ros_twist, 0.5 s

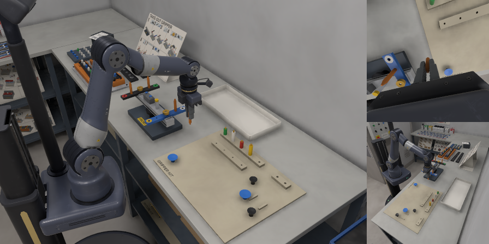R 501 153 151, 1 0 -100, 26 -97 0, 11. Camera 144 -961 972, 23 77 -59, 95 -30 -3

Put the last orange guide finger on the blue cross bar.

twist: {linear: {x: -0.173, y: 0.112, z: 0.084}, angular: {x: 0.00, y: 0.00, z: 0.00}}
gripper: {position: 0.000}
